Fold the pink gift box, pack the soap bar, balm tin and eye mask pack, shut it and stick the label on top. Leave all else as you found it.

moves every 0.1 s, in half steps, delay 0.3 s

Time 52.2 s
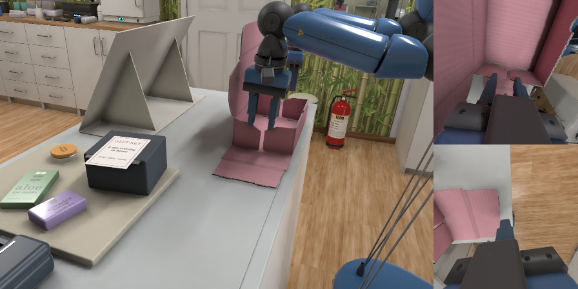C526 R566586532500600500524500597000e641529507 L528577438495600502593505465037e604529408

hold
hold
hold
R492504500
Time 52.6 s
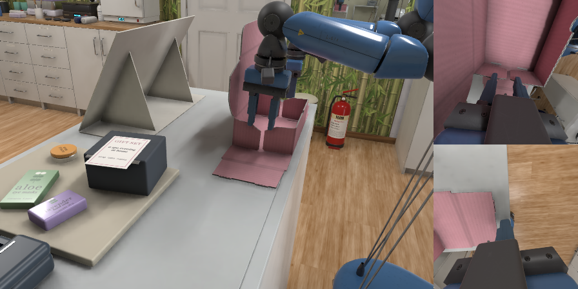C526 R566591533500600500524500597000e641529508 L528577438495600502593505465037e604529408

R491504502
R491504502
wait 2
R494514499
R493522496
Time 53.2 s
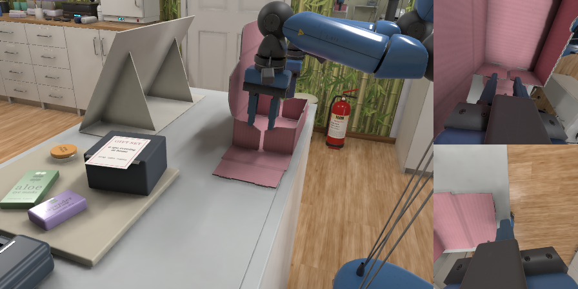C526 R565591533500600500524500597000e640529508 L528577438495600502593505465037e604529408

R490518491
R488508489
R489502487
R490502489500498502500
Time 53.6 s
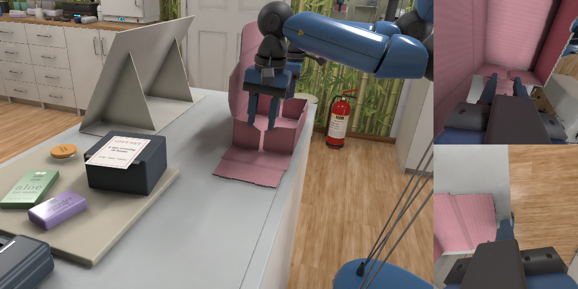C526 R565594532500600500524500597000e640529508 L528577438495600502593505465037e604529408

R493502494505500514500
R493500496508500525500
R493498496509500529500
R493498494509502529500
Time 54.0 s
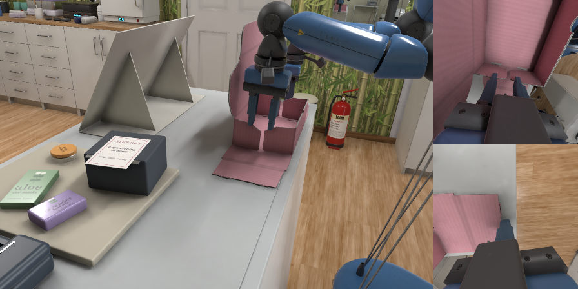C526 R564594530499600500524500597000e640529507 L528577438495600502593505465037e604529408

R494498492504512519500
R494498492496522507500
R494496492486522505500
R494492492484516506500
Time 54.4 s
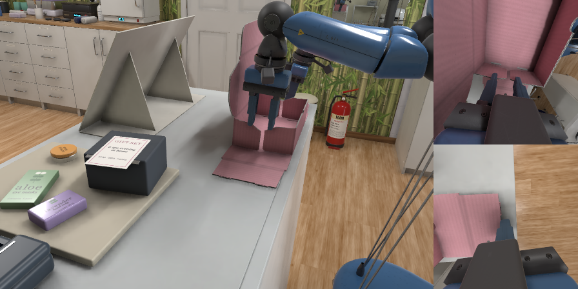C526 R564593530478597509527497596000e653532503 L528577438495600501593505465037e604529408

R489480485497502505500
R485468478511492505500
R482458471513492505500
R480458464506496508500
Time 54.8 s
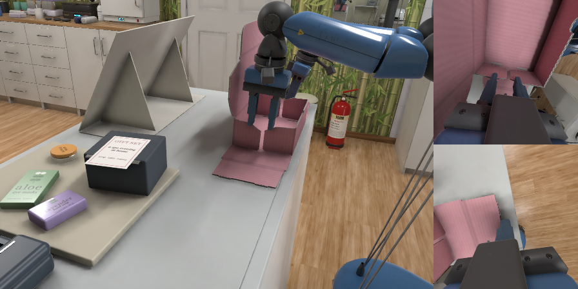C526 R564591529474596505539505592000e655532503 L528577438495600501593505465037e604529408

R480470462501500506500
R480486464499500506500
R480500464499498504500
R477510466499500504500
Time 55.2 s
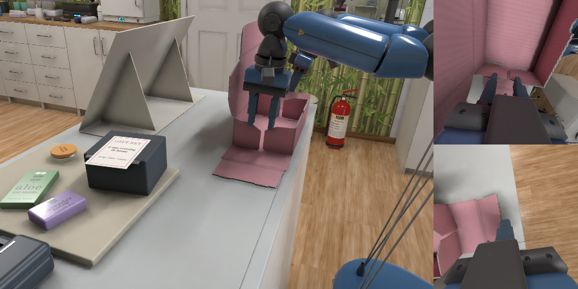C526 R562582525470595512535499594000e657533502 L528577438495600501594505465037e604529408

R475508467501500504500
R476498470501500504500
R475484467501500504500
R472470464502500507500
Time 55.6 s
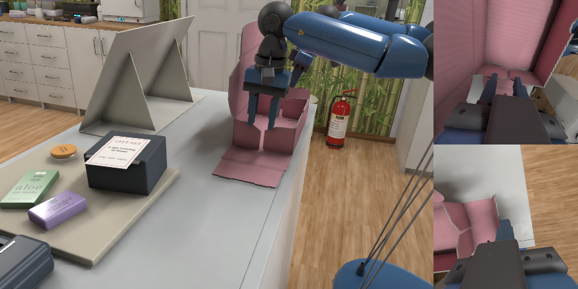C526 R559580518467593513536500593000e657533501 L528577438495600502593505465037e604529408

R469464459502500509500
R467468457502500509540
R466474453502500507540 L500532498
R467478449501500504540
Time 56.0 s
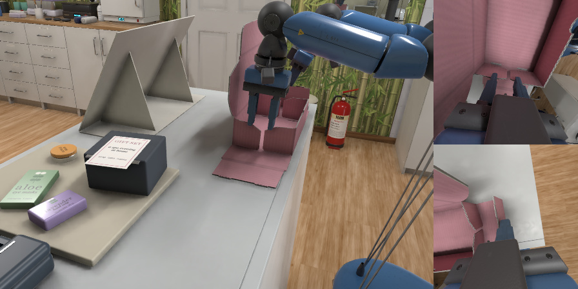C526 R556576511463592515536500593000e656532500 L528577438495600502593505465037e604529408

R470488454500498502540
R474496465500500500540
R480502473500500500534
R485508478
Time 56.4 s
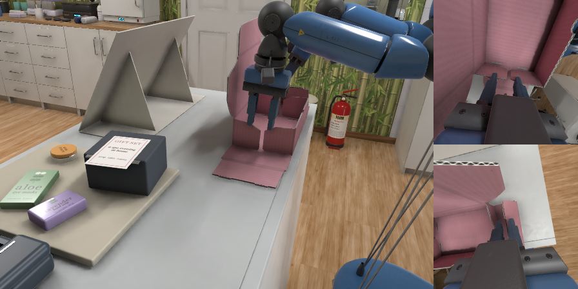C526 R550569501458589516536500593022e652532498 L528577438494600502593506465036e604529408

R487514487
R491520494496500499492
R496526507482500506500
R500528516469500511486
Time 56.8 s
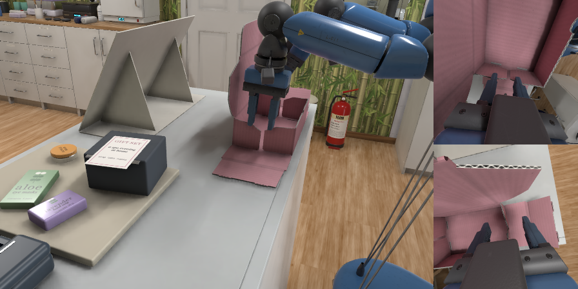C526 R547569493457589516535500594070e648531497 L528577438495600502593505465036e604529408

R495522503475500508500
R488514483491500504494
R482512471
R482512471
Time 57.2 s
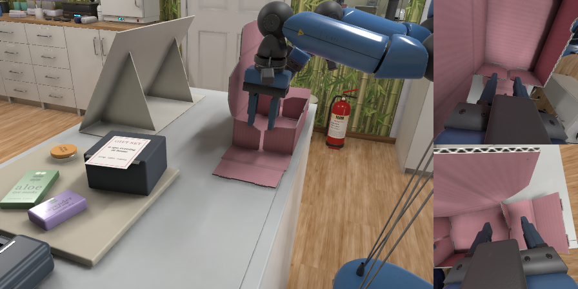C526 R547574495453588503535516592056e653532499 L528577438495600502593505465036e604529408

R486522482
R491532494
R494540501505500497500
R496552501510500494494 L500528500
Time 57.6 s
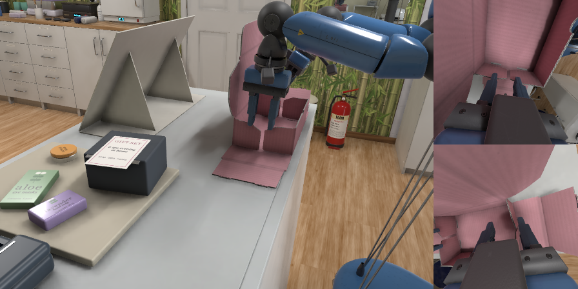C526 R545576490452588502535518592052e651532498 L528577438495600502593505465036e604529408

R496566501515498489500 L498516501
R497580503515498487491 L493504502
R487508503500500498500 L487508503500500498500
R486506499492498500508 L485508504500500500500
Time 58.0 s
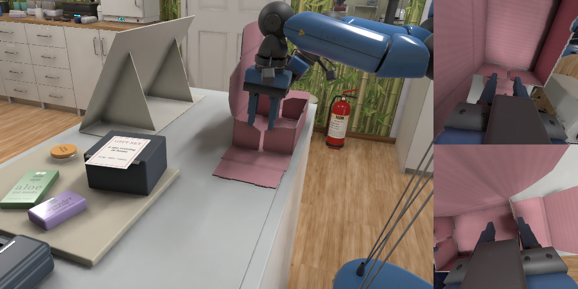C526 R544578489452587508536511593051e649531497 L528577438495600502593506465037e603528408

hold
hold
R506508501498500500500
hold
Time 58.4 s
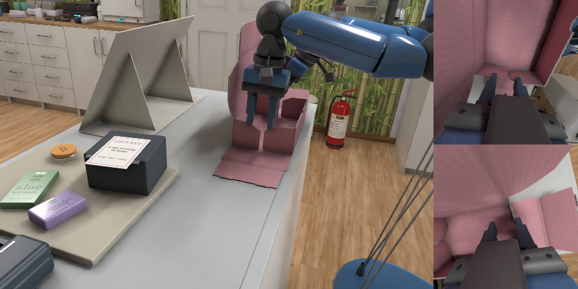C526 R543579489453587513536505593043e648532496 L527577438495600501593505465038e603529408

hold
R500506502
hold
R500504502498500500510
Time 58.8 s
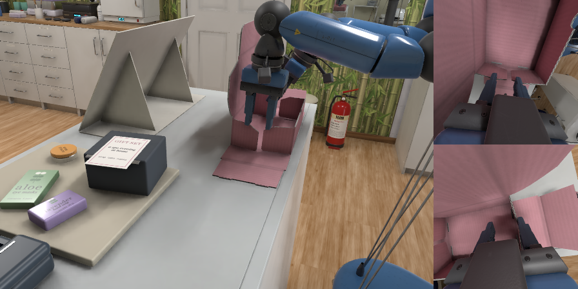C526 R543579489453587513536505593052e648532497 L527577438495600502593505465038e603529408

R500486502 L500510502
R501468504 L500514502
R508458525499500496500 L500520500
R519462550498500489500 L500522500
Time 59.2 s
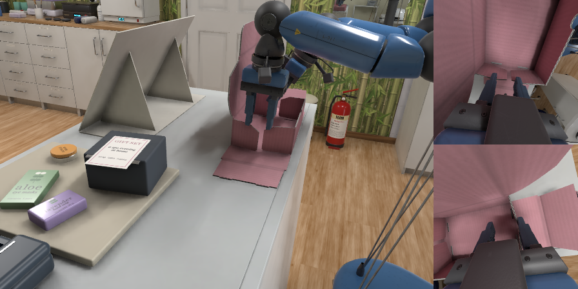C526 R543579489453588512536506593052e648531497 L527577438496600501593505465038e603528408

R526476564496498483500 L500524500
R531492569496496474500
R532500572495496470500
R532502572495496470500
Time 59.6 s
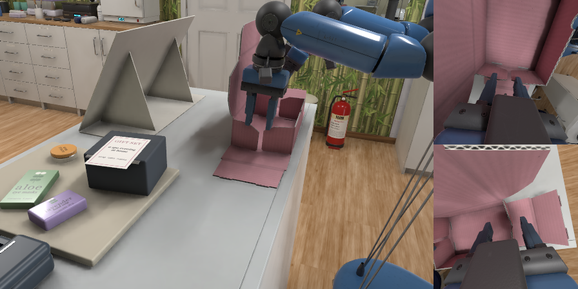C526 R547570496458590511536505593062e649531498 L527577438494600502593506465038e603528408

R531512569496498474500
R528524562496498481500
R519548542499500487500
R505570520
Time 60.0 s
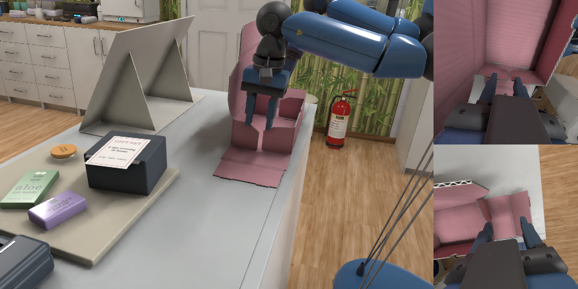C526 R555569512477597506533502594062e645531502 L527577438494600502593506465037e604529408

R499580506500500498500
R496578499500500500460
R491548487500500500460
R487510476500500500460
